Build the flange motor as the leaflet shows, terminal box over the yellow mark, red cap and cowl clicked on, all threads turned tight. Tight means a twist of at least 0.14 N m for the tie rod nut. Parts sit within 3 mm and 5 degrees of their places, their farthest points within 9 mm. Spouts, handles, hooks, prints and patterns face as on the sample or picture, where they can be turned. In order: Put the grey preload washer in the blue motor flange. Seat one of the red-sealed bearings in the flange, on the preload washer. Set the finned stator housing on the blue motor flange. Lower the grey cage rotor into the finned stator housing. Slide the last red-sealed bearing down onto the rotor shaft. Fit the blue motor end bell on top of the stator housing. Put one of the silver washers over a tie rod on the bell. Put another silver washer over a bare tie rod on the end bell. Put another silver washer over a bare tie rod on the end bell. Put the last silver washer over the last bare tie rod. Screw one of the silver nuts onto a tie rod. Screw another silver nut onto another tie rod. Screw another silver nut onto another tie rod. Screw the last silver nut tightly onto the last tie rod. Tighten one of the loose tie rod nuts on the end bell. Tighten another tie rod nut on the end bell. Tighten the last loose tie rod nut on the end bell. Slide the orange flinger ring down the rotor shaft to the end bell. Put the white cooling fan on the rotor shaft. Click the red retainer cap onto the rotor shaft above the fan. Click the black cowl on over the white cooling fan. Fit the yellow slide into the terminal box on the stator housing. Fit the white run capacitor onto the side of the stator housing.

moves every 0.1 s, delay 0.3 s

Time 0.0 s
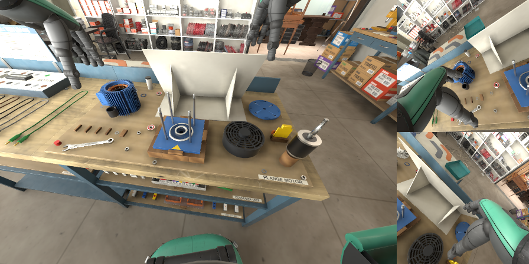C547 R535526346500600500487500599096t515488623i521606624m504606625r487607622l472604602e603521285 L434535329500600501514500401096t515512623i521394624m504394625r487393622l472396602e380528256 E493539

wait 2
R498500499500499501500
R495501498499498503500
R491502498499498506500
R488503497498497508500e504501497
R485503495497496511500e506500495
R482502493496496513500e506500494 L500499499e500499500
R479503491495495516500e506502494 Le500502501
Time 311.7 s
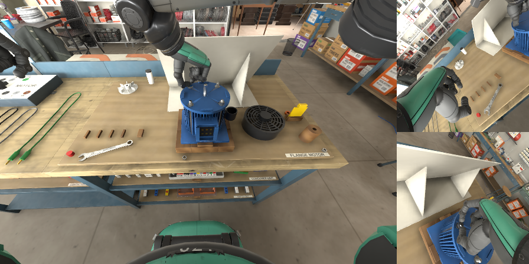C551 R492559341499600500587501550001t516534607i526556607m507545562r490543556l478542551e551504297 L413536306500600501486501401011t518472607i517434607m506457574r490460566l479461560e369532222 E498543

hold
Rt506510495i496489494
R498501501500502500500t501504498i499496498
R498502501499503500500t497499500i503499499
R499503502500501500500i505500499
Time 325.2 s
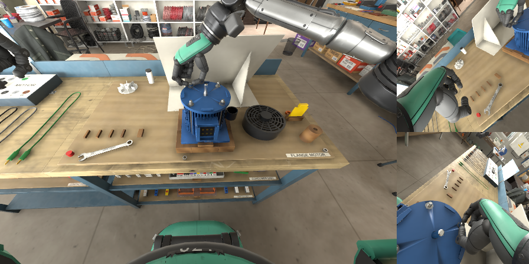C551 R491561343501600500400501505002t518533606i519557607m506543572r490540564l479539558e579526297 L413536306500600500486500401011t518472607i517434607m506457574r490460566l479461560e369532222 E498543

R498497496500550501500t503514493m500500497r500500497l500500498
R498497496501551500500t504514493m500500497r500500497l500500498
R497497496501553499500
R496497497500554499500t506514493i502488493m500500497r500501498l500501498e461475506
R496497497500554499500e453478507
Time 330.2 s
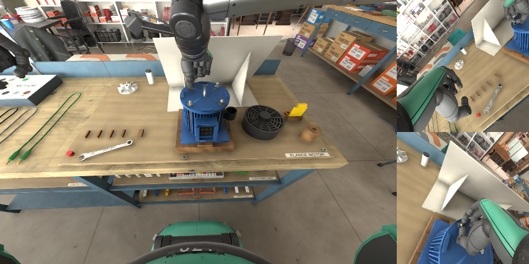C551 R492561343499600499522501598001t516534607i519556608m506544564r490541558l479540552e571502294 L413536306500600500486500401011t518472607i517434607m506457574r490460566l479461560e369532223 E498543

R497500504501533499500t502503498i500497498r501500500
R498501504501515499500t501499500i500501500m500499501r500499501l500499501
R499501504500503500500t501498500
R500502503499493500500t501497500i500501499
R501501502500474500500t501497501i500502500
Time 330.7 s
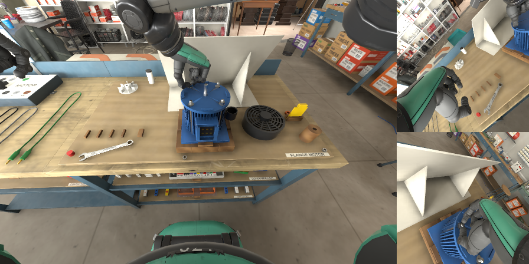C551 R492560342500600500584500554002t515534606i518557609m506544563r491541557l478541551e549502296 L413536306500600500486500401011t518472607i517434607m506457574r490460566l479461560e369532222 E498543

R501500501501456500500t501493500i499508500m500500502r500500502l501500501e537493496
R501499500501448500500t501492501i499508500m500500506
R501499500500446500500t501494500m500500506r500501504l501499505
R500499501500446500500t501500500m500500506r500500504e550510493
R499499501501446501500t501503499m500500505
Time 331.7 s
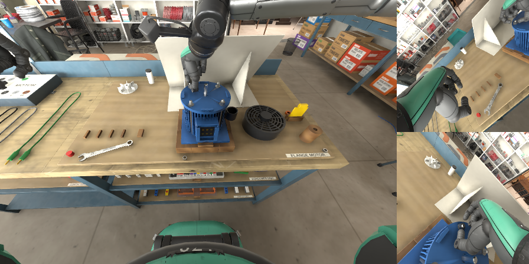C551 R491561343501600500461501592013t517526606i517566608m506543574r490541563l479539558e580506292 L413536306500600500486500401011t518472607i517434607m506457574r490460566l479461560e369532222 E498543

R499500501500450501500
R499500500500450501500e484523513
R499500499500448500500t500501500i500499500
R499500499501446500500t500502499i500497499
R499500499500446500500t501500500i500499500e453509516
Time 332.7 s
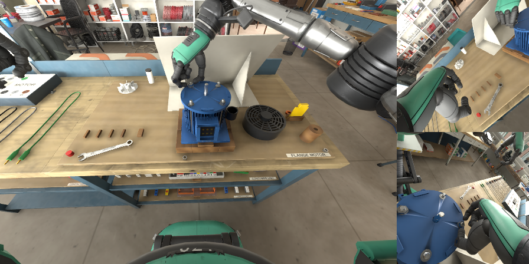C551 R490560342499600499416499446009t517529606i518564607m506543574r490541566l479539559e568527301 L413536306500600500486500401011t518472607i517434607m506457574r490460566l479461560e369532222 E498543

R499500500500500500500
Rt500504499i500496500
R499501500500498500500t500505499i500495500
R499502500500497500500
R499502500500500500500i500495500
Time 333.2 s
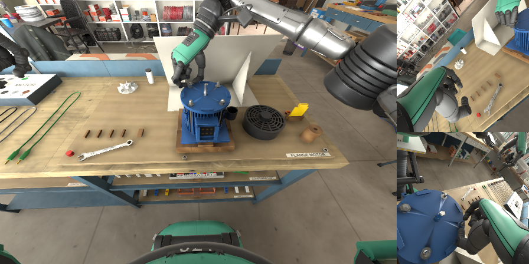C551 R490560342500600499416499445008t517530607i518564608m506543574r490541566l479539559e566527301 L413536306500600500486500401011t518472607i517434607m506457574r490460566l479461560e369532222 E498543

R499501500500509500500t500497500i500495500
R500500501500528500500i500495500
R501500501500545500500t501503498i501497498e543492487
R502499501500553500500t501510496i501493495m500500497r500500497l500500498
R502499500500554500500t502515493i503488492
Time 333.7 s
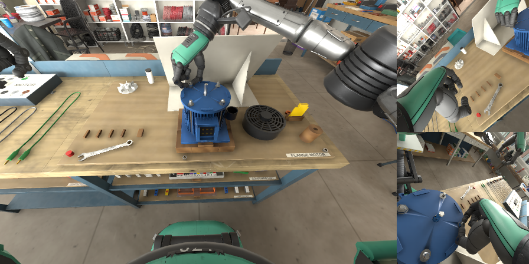C551 R490561343500600499413500452004t517531606i518557608m506543574r490541566l479539559e567527301 L413536306500600500486500401011t518472607i517434607m506457574r490460566l479461560e369532222 E498543

R500499499500552501500t502514493m500500497r500500497l501500497
R499498498500550501500t503514494i502488494m500500497r500500497e515470486
R499498496500549500500t504514494m500500497l501501498
R498497496501549500500m500500497r500500497l500501498 L499499498
R497498496501551500500i501489494m500500497l500500498
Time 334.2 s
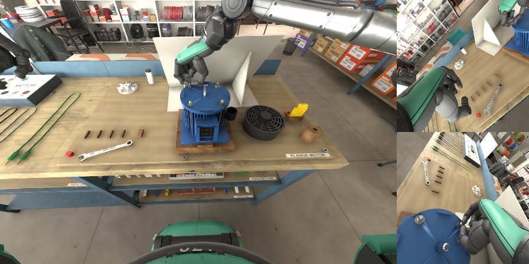C551 R491562344500600499409501541000t515536604i519553605m507543570r490541562l479539557e585521294 L413536306500600500486500401011t518472607i517434607m506457574r490460566l479461560e369532222 E498543

R497498496500553500500t506513493i501488493m500500497r500501497l500500498e472471501
R496498495500554499500e461473504
R495498495501554498500t507512495i502488493m500501498r499501498l500501498e453478506
R494498496501554498500t507512494m500501498r499501498e448485507
R493499496500554499500t508512494i503487492e446490506
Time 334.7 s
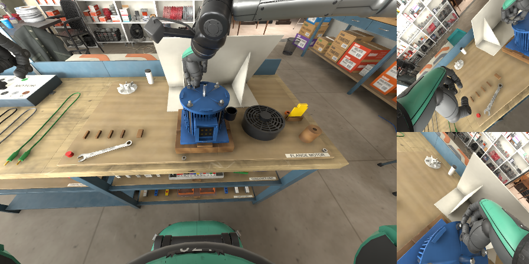C551 R492562344499600498478501597000t512541603i520550606m507543565r490541558l479540553e580506291 L413536306500600500486500401011t518472607i517434607m506457574r490460566l479461560e368532222 E498543

R492499497500554499500t508513493i503486491m500501499r500501499l500501499e445498506
R492499498500553498500e446504505
R491500499500539498500t508508495i502491493m500500501r500500501l500500501
R491500500500519499500t506495500i500504498m500500504r500500504l501499504
Rt506484503i498515500m500497508r500498508l501498507
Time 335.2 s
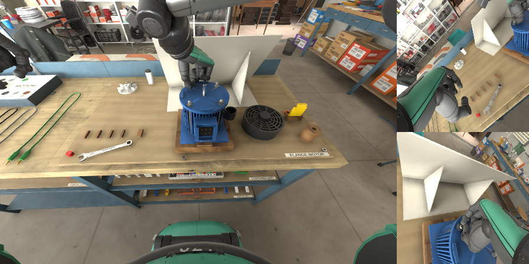C551 R493561343499600499568501573000t510544604i519550608m507545563r490542556l478541551e557499294 L413536306500600500486500401011t518472607i517434607m506457574r490460566l479461560e368532222 E498543

R493501500500497499500t505481504i498517502m500500507r500499505
R492500501500479499500t508477506i498512503m500500503l500499504
R491501502500459500500t508479506m500501504r500500502
R493502504501448500500t512484504e542495495
R499500503501445499500t504499500r500500502e547498493
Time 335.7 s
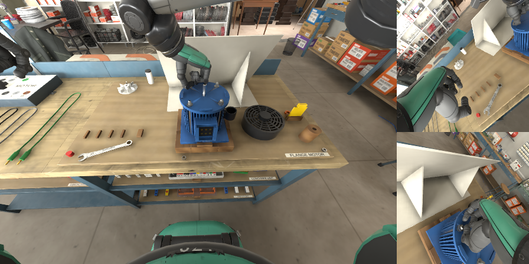C551 R492561343499600500582501557001t508538602i518565608m507543571r490541563l479539558e548501295 L413536306500600500486500401011t518472607i517434607m506457574r490460566l479461560e368532222 E498543

R502499500500445500500t501505499
R501499499500445500500t499507499r500499501e550514493
R500499500501444500500t499504499
R499499501501444500500t499502500r500500501
R499499501501446501500e529525497
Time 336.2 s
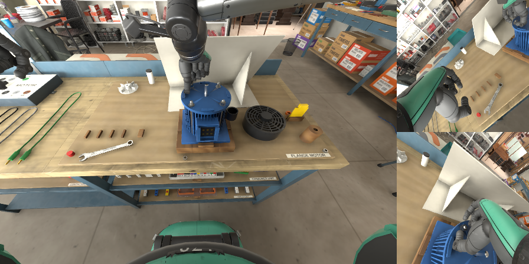C551 R491561343500600499494501600014t518525606i517566608m507544574r490541565l478539559e574502292 L413536306500600500486500401011t518472607i517434607m506457574r490460566l479461560e369532222 E498543

R500499501501449501500
R499499501501450501500
R499500501500450501500e497539512
R500500501500449501500
R500501500500447500500
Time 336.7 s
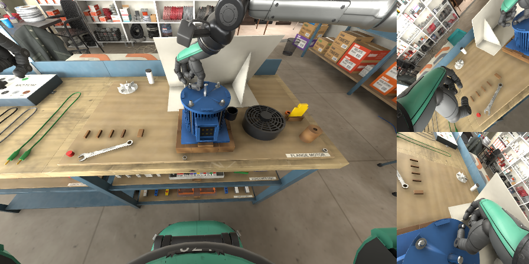C551 R490561343501600500420501560012t518527606i517566608m507544574r490540566l478539559e586512291 L413536306500600500486500401011t518472607i517434607m506457574r490460566l479461560e369532222 E498543

R499500499500445500500i500498499
R499500498500445500500t500505498i501494497m500500499r500500498l501500499e453508516
R499500498500454501500t500504500i501495500m499500500r500500499l501500500
R499500499501473500500t500504500i500496501
R500499500t500502501i500497501m500500501r500500501l500500501
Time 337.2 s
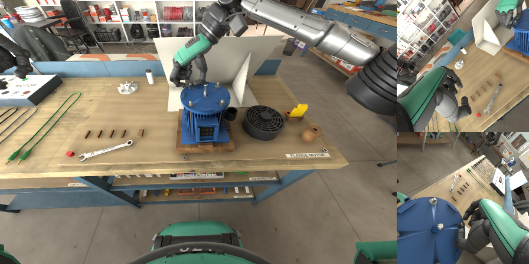C551 R490561343500600499405500470011t518528606i518565608m507544574r490540566l478539559e576528299 L413536306500600500486500401011t518472607i517434607m506457574r490460566l479461560e369532222 E498543

R501499500501500499500t500497500i500495500
R501500500500513500500i501495500
R501500501500532500500t500499500i500499500e533498493
R502500502500548500500t501507498i501496497m500500499r500500499l500500499
R502499501500554500500t501513495i502491494m500500497r500500497l500500497e544487484
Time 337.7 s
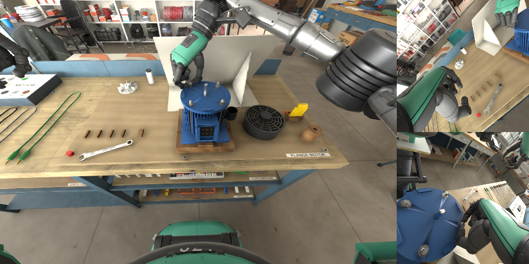C551 R490561343500600500419500442005t518530606i518558608m506544574r490540566l479539560e564528302 L413536306500600500486500401011t518472607i517434607m506457574r490460566l479461560e369532222 E498543

R501499500500554501500t502515493i503488492l501500497
R500498499500553501500m500500497r500500497
R499498497500552501500t503514494i503488494m500500497r500500497l501501498e516471486
R498497496500550501500m500500497r500500497l500500498
R498497496500550500500m500500497r500500497l500500498
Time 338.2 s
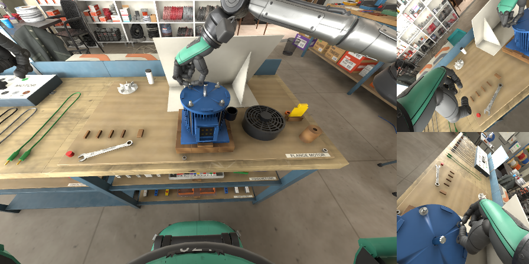C551 R491562344501600499406501533000t516536604i519554606m507544571r490540563l479539557e585522294 L413536306500600500486500401011t518472607i517434607m506457574r490460566l479461560e369532222 E498543

R497498496500552500500m500500497r500500497l500500498
R496498496501553500500e471473503
R495498496501554500500t507512493m500500497r500501497l500501498e462474505
R495498496501554499500t507514493i503488493m500500497e452478507
R493497496501554499500i502489493m500501498e448485508
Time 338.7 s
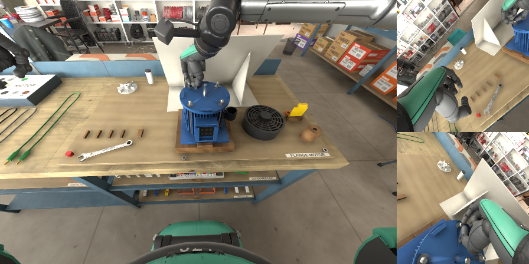C551 R492562344500600498461501592000t513537605i519552606m507544567r490540559l479540554e583510292 L413536306500600500486500401011t518472607i517434607m506457574r490460566l479461560e368532222 E498543

R492497497500555499500t507512494i503489493m500501498r499501499l500501499e446493508
R491498498500555499500t507513493i503488492e443497506
R491498499500550499500
R490498501501532499500t507505497i501495496m500500502r500500502l500500501
R491499502501514499500t506493500i499508499m500499504r500499506l500499503
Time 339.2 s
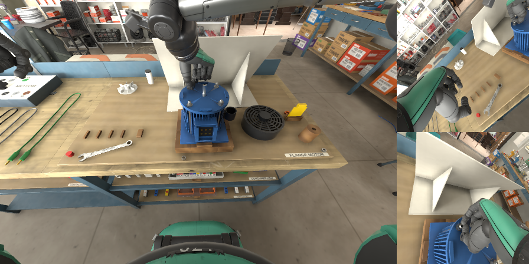C551 R493562343499600499555502584000t512542604i520550606m507545563r490541557l478541551e562502295 L413536306500600500486500401011t518472607i517434607m506457574r490460566l479461560e368532222 E498543

R491499504501502499500t504485502i498515501m499499510r500499505l500498505
R492499504500493499500t505483503i498516501m500499506
R492500504500474500500t507483504i499510501m500500503r500499503
R495500504500457499500t511489502i500503500m500500502r500499503l501500502e534495496
R500499502501448500500t504499500m500500504r500500502e545497494
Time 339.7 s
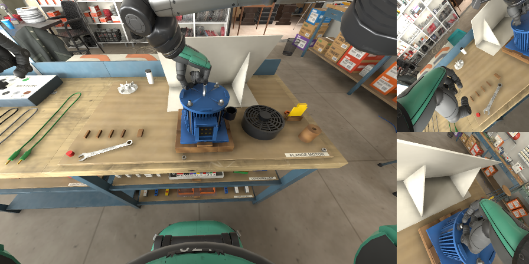C551 R492561343499600500582501558000t509537604i518561607m506543570r490541562l478540555e550503297 L413536306500600500486500401011t518472607i517434607m506457574r490460566l479461560e368532223 E498543

R502499500501446500500t501503499r500500502l501500502
R501499500501445501500t499504499e548510493
R500500500500445501500t499502499r500500501l500500502
R499500500500445501500t499501500
R499500500501446501500e532523495
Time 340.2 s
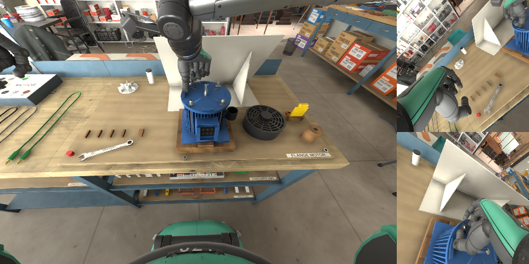C551 R491561343500600499514500599014t518526607i518567608m506543574r490540565l479539558e567502294 L413536306500600500486500401011t518472607i517434607m506457574r490460566l479461560e369532222 E498543

R499499501501448501500
R500499501501450501500
R499500500500451501500e502533508
R499500500500451501500
R499500500500449500500
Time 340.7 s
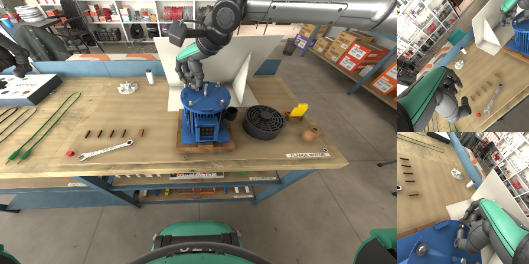C551 R490561343501600500421501561013t517527607i518567608m506543575r490540566l478539560e586516292 L413536306500600500486500401011t518472607i517434607m506457574r490460566l479461560e369532222 E498543

R499500499500447500500t500501500i500499500
R499500499500446500500t500502499i500498499m500500499
R500500499500447501500t500500499i500499500
R500500498500461501500t500502499i500498499
R500500499500482500500t501508497i501493497m500500498r500501498l501500498
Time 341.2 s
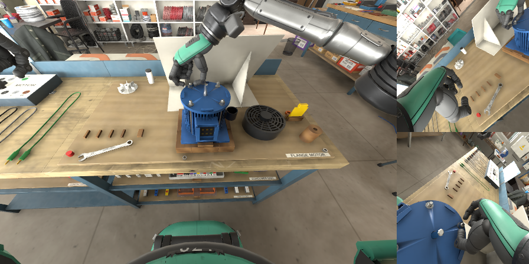C551 R490561343500600499402500483012t517528606i518566608m506543575r490540566l478539560e579527298 L413536306500600500486500401011t518472607i517434607m506457574r490460566l479461560e369532222 E498543

Rt500499501i500500501m500500499r500500499l501500500
R501500500501500499500t500501500i500499500m500500501r500500501
Rt500497502i500501502
R500500500500499500500t500503501i500496501
R500500499500497500500t500504501
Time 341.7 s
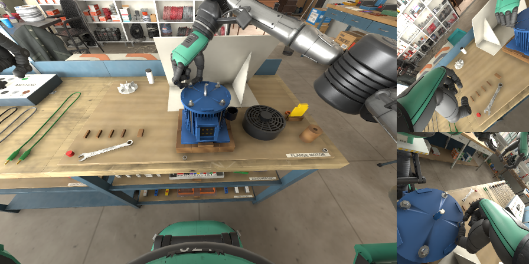C551 R490561343499600499419499442007t518531605i518563607m507543573r490540565l479539559e564530302 L413536306500600500486500401011t518472607i517434607m506457574r490460566l479461560e369532222 E498543

R500500499500498500500i501495500
R501499499500502500500t500501500i501495500
R500499500500519500500t500498500i501495500e521497496
R501500501500539499500t500503498i500497498r500500499l500500499
R502500501500551500500t501510494i501493494m500500497r500500497l500500497
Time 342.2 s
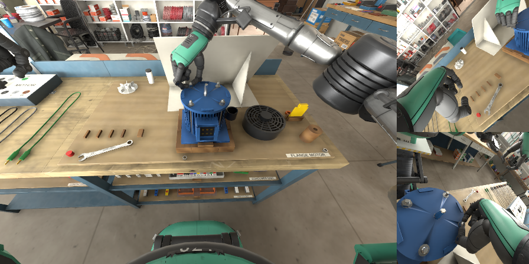C551 R490561343499600500420499440003t518533607i519559608m507543574r490540566l479539560e564530302 L413536306500600500486500401011t518472607i517434607m506457574r490460566l479461560e369532222 E498543

R502499501500554501500t502516491i502488491e542488484
R501498501500553501500t502514492m500500497r500500497l501500497
R500498500500552500500t503515493i502486492m500500497r500500497
R500498499500552500500m500500497r500500497l501500498e511472489
R499498499501552501500m500500497r500500497l500500498
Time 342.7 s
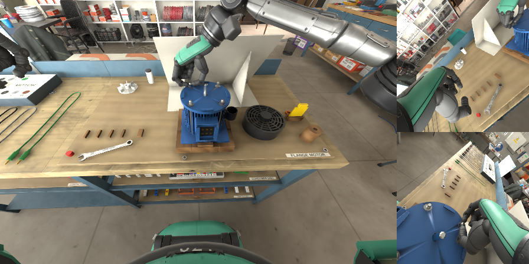C551 R490562343500600499401501511001t517534605i521557607m507543571r490540563l479539557e581527297 L413536306500600500486500401011t518472607i517434607m506457574r490460566l479461560e369532222 E498543

R499498500501552500500m500500497l500500498
R499498500500553500500m500500497r500501497l500500498e478473502
R499498500500554499500
R498498501500554499500m500500497r500501498l500501498
R498499501500555499500e452483509
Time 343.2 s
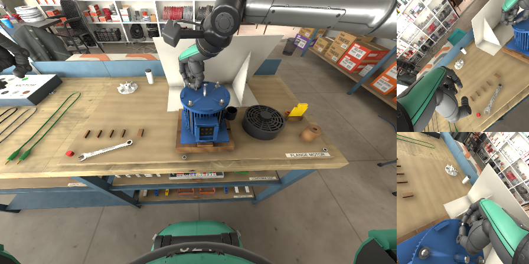C551 R491561343500600499450501587000t517534606i519556607m507544567r490540559l479540554e585514292 L413536306500600500486500401011t518472607i517434607m506457574r490460566l479461560e369532222 E498543

R498499501500555499500
R499499502500555498500m500501499r500501499l500501499
R499499502500554498500e448501506
R499498502499543498500
R499498502499522499500t505515492m500501500r499502499
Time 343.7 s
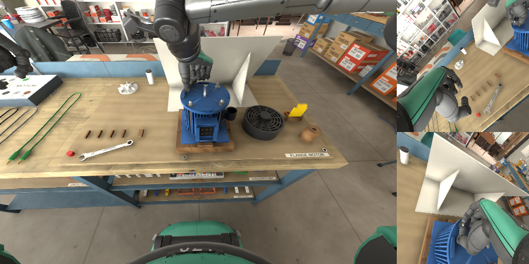C551 R492562343499600500553501585001t516534606i519556607m507544563r490541557l478541551e561505297 L413536306500600500486500401011t518472607i517434607m506457574r490460566l479461560e369532223 E498543

hold
hold
hold
Rt503508496i502493496
R500498503t499500500i500499500
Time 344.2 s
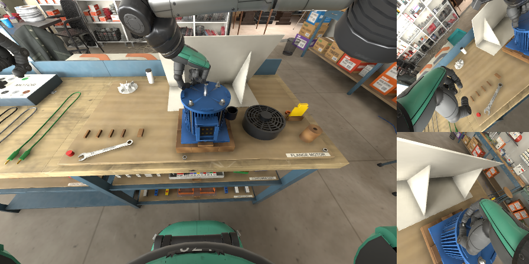C551 R492561342499600500581501559001t516534606i519556608m507545563r490543556l478541551e551506298 L413536306500600500486500401011t518472607i517434607m506457574r490460566l479461560e369532222 E498543

R500497503t500499500i500501500
R500497503t500498499i499501499
R500495502t501498499i500502499
R501492501t501497500i500503500
R501487500t501493502i499508500m500499504r500498504l500499503
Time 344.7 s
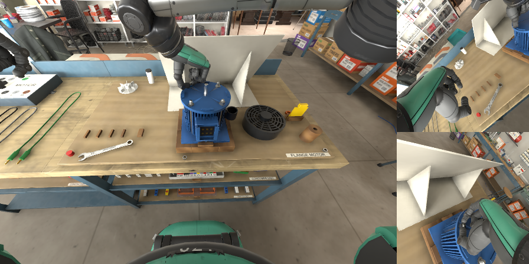C551 R492561342499600500581500559003t515533607i519558609m507545563r490543556l478541551e551506297 L413536306500600500486500401011t518472607i517434607m506457574r490460566l479461560e369532222 E498543

R500483499t501496500m500498507e497487494
R500485499t501499500m500498507r500498507l501498506e496483492
R500489499m500500506r500500504e496487494
Rt501501500m500500505r500500504l500500503
R500498500l500500502
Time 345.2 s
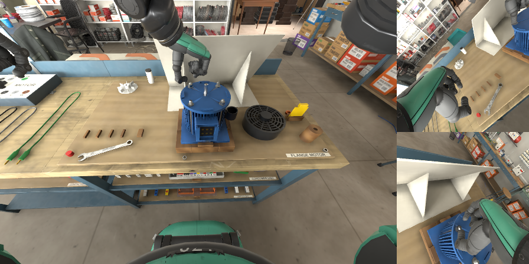C551 R492555343500600500581501559012t516527607i518565608m507544568r490541559l478540554e551503296 L413536306500600500486500401011t518472607i517434607m506457574r490460566l479461560e369532222 E498543

Rr500500502
Rr500500502
Rr500499502l501500501
R504499498t500501500i500499500
R510497497500499500500
R521493494500497500500
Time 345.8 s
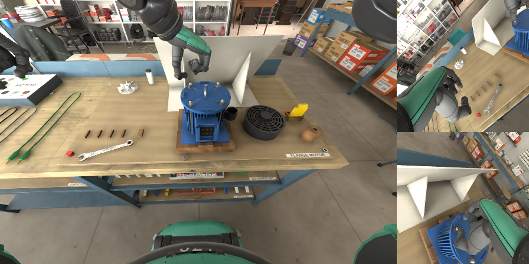C551 R492553343500600499581501559012t517528607i517566608m507543574r490541565l478539559e550500294 L413536306500600500486500401011t518472607i517434607m506457574r490460566l479461560e369532222 E498543

R531491492500495500500e533486490
R540488489500494500500e542480482
R546486486500493500500e549484479
R550485485500492500500e554492478
R551486486500492500500
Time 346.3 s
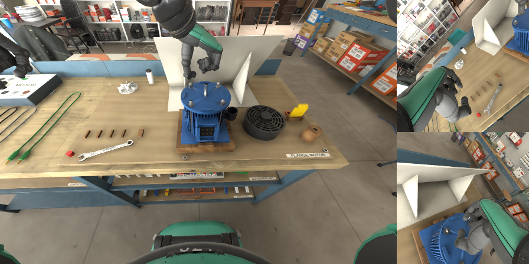C551 R500551340500600500578500562010t517528607i517565608m507543574r490540566l479539559e559497292 L413536306500600500486500401011t518472607i517434607m506457574r490460566l479461560e369532222 E498543

R552488486500492500500
R551490486500492499500
R551492486499492499500
R552494486499492499500e547517465
R553497485500493500500e545522461
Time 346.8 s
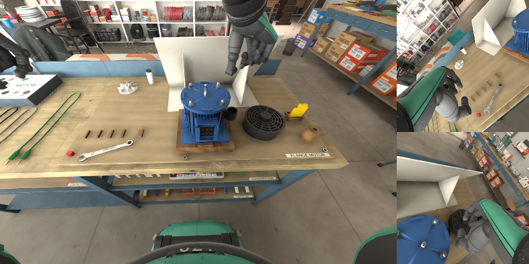C551 R525544334499600501569500573010t517529607i517565608m507543574r490540566l479539559e587494280 L413536306500600500486500401011t518472607i517434607m506457574r490460566l479461560e369532222 E498543

R552500485500493500500
R551507485500492500500
R550513486500492499500
R548520487500492499500
R546526488499492499500
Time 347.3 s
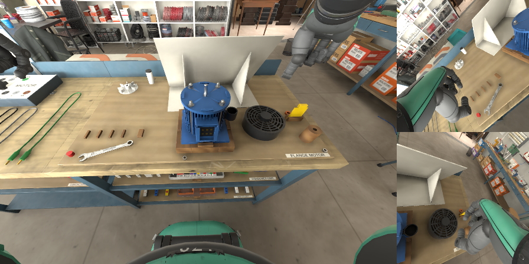C551 R553542326499600500558500582010t517529607i517565608m507543574r490540566l479539559e612505262 L413536306500600500486500401011t518472607i517434607m506457574r490460566l479461560e369532222 E498543

R543532488499492500500
R540535489500492500500
R537538490500492499500
R536539490500492499500e496544455
R536539490500492500500e491541456
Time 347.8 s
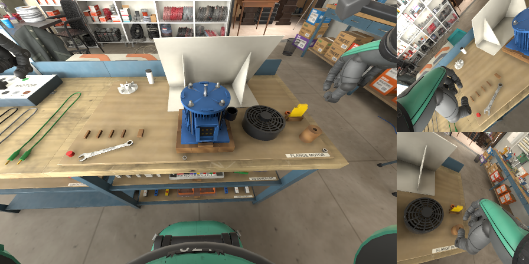C551 R578553319499600500545501590010t517529607i517565608m507543574r490540566l479539559e625531239 L413536306500600500486500401011t518472607i517434607m506457574r490460566l479461560e369532222 E498543

R536538490501492500500e487534457
R535537490501493499500e485526463
R532536491500493499500e486520469
R525532493500495500500
R516527495500496500500
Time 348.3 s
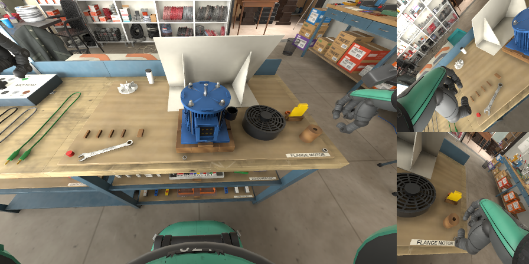C551 R599575314499600500529500596010t517529607i517565608m507543574r490540566l479539559e621555212 L413536306500600500486500401011t518472607i517434607m506457574r490460566l479461560e369532222 E498543

R508520498
R503514499
hold
R499501500
hold
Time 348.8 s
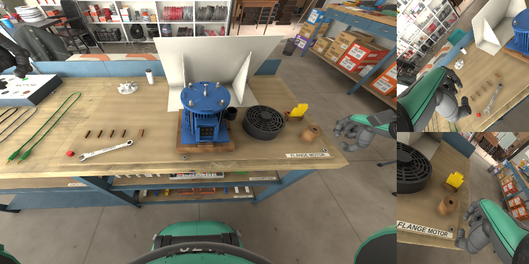C551 R608589311500600500522500598010t517529607i517565608m507543574r490540566l479539559e617558205 L413536306500600500486500401011t518472607i517434607m506457574r490460566l479461560e369532222 E498543

R500500500
hold
R500504500
R500509500
R500517500e498503498
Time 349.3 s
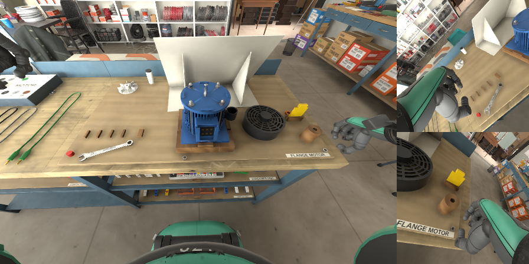C551 R609591311500600500522500597010t517529607i517565608m507543574r490540566l479539559e617558204 L413536306500600500486500401011t518472607i517434607m506457574r490460566l479461560e369532222 E498543

R501523500e497505497
R501522501e498503497
R500518500e498502498
R500514500
R500510500
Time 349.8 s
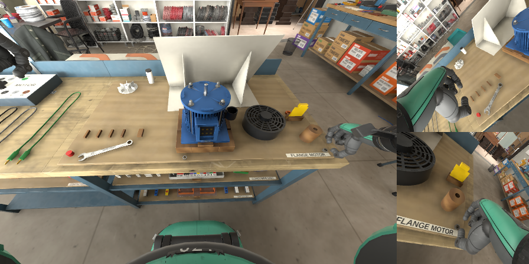C551 R609599311500600500522500597010t517529607i517565608m507543574r490540566l479539559e617559203 L413536306500600500486500401011t518472607i517434607m506457574r490460566l479461560e369532222 E498543

R500505500
hold
Rt501500500
hold
Rt501501500
R499502500
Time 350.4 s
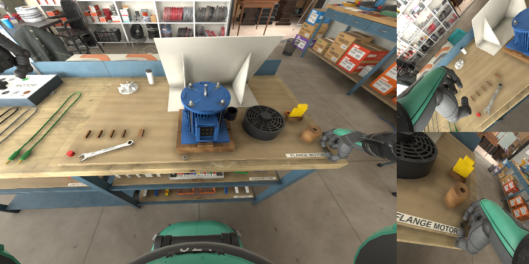C551 R609604311500600500522500597010t517528606i518565607m507543574r490540566l479539559e616559203 L413536306500600500486500401011t518472607i517434607m506457574r490460566l479461560e369532222 E498543

R499501500t500503500i500498501
Rt500505501i500496501
R499501499
Rt500503500i500495500
Ri500495500
Rt500502500i500495500
Ri500495500
Rt500499499i500498499r500500499
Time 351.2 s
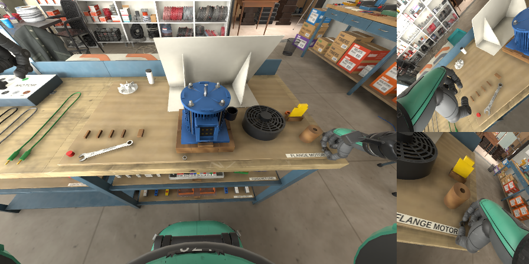C551 R609603311500600500522500597003t517534606i518561608m507543574r490540566l479539559e616559203 L413536306500600500486500401011t518472607i517434607m506457574r490460566l479461560e369532222 E498543

Rt501502497i501496497m500500498r500500497l500500498
Rt501506496i501494496m500500497
Rm500500497r500500497l501500497
Rt501506498i501494498m500500497r500500497
Rm500500497r500500497l501501498
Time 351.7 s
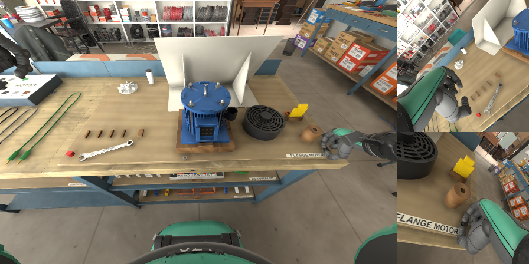C551 R609604311500600500522500597002t518534605i518558607m507543573r490540565l479539558e616559203 L413536306500600500486500401011t518472607i517434607m506457574r490460566l479461560e369532222 E498543

Rt501506498i501493498m500500497r500500497l500500498
Rt500507497m500500497r500500497l500500498
R500500500
R500496500i501492497m500500497r500501497l500501498
R500490499
